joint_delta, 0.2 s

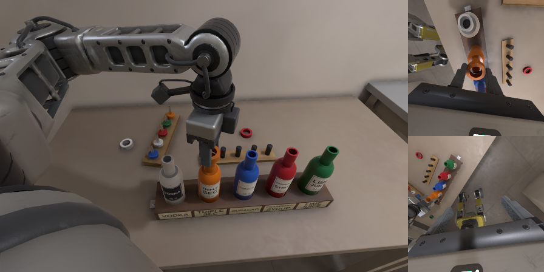R joints 158 26 -125 82 -34 104 -137, 371 -159 1302, 0 0 -100, 0 -100 0, 110. L joints 82 57 -77 131 -89 98 -1, 328 194 988, 0 0 -100, 96 27 0, 40. Torso joints 424. Base. Head 36 45. Camera 106 48 1299, 57 42 -71, 59 -81 0

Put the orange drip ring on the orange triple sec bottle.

L489501493502485492498490 B500500500 E499500
